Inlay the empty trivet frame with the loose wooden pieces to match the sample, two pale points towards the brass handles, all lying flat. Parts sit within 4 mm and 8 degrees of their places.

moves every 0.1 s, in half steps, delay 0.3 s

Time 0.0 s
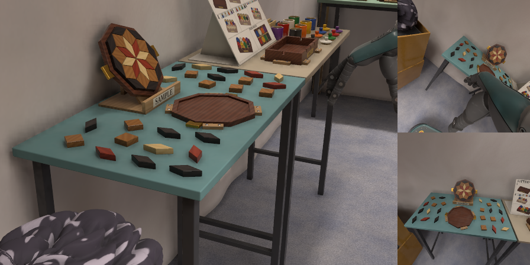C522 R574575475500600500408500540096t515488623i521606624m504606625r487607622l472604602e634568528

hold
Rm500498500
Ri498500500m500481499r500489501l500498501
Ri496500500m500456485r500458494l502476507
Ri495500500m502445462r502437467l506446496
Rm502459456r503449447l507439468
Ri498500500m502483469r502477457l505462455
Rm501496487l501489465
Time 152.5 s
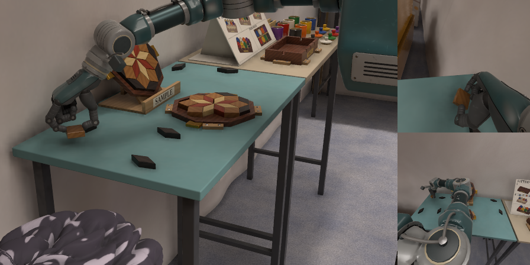C522 R434608518500600501408500460019t517522607i517570608m507543568r490540560l479540555e524539575

R597490540501488498500
R595494539499486497500m500501498r500501499l500501498
R595496539499486497500
R597498540499486497500
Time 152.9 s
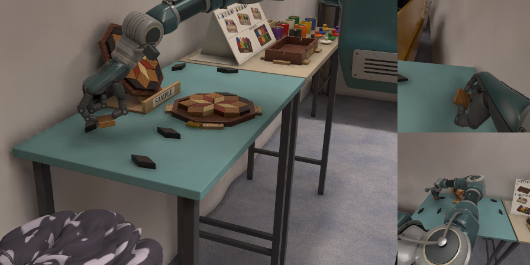C522 R452606527499600500411499453019t517522607i517570608m507543565r490541557l478540553e536534592

R597498540501486498500m500501499r499501499l500501500
R597498540499488497500
R595500539499488497500
R595502539499486497500
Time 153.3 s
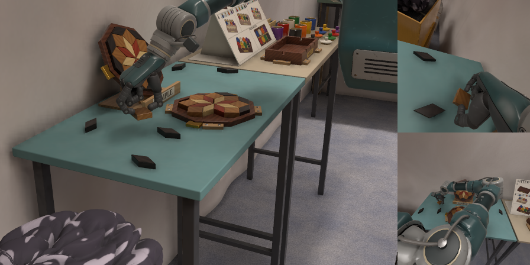C522 R474605537500600500417500444020t517522607i517570608m507544563r490542556l478541551e552534606

R594504541501486498500
R589506538501488498500
R582510534499490497500
R566510525499492497500
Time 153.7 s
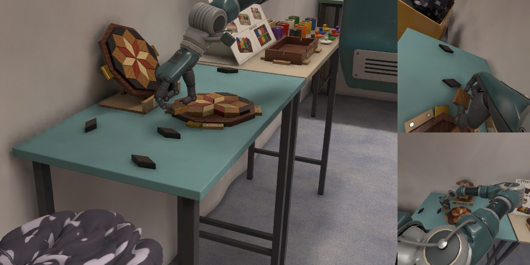C522 R492605545501600499422500437020t517522607i517570608m507545562r489542556l478542551e570534616

R547508518500494500500
R524504507500496500500
hold
R501500498
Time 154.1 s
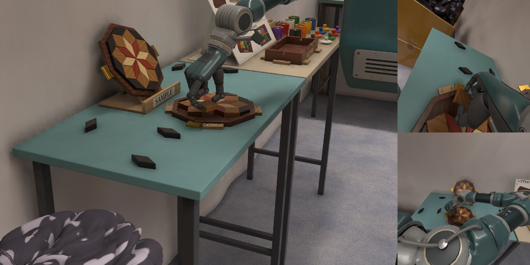C522 R508607553501600499427500432020t517522607i517570608m507545562r489542556l478542551e585535620

R501500498501500498500
hold
hold
R499512497
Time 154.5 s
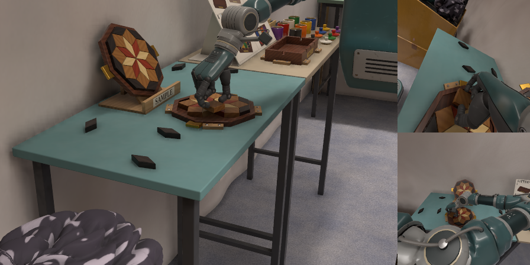C522 R509607553501600499427500431020t517522607i517570608m507545562r489542556l478542551e586535620

R499524497499502502500
R500520500
R501510503
R500504500505500496500
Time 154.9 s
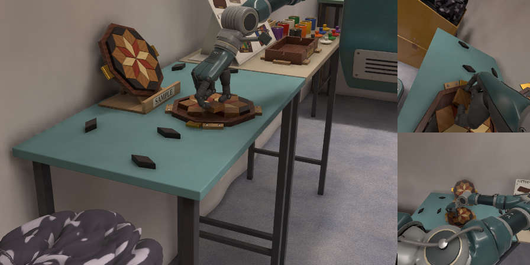C522 R509609553502600499427501431020t517522607i517570608m507545562r489542556l478542551e586536620

R499506497511500490500
R497506494512500488500
R498506496512500488500
hold
